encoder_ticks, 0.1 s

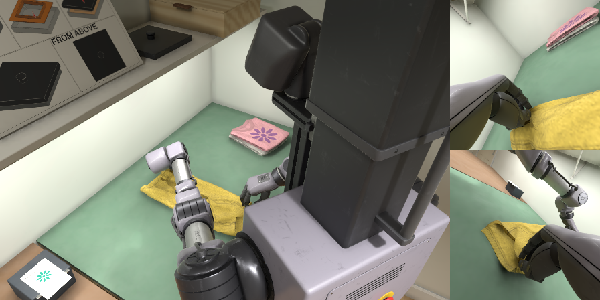R joints 10 0 116 45 -98 -48, 463 -128 24, 8 20 -98, 39 89 22, 0, tips 16 44 121, 21 59 125, 5 59 125, -11 54 122, -30 54 109. L joints 55 -14 36 13 -43 -33, 768 42 30, 25 -8 -96, -80 55 -25, 0, tips 16 -45 122, 21 -59 126, 5 -56 125, -11 -50 122, -29 -51 109. Torso joints 443. Base. Camera -258 354 938, 70 -37 -61, -46 -89 1
2157,2045,3372,2555,933,1497,0,16,44,121,21,59,125,5,59,125,-11,54,122,-30,54,109,2670,1884,2459,2199,1555,1673,0,16,-45,122,21,-59,126,5,-56,125,-11,-50,122,-29,-51,109,443,0,0,2048

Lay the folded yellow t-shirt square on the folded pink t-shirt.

2156,2053,3379,2565,937,1501,0,18,63,112,21,43,119,5,51,122,-12,53,122,-30,54,109,2665,1883,2483,2201,1542,1676,0,16,-51,120,20,-49,123,5,-52,123,-11,-49,122,-29,-51,109,443,0,0,2048
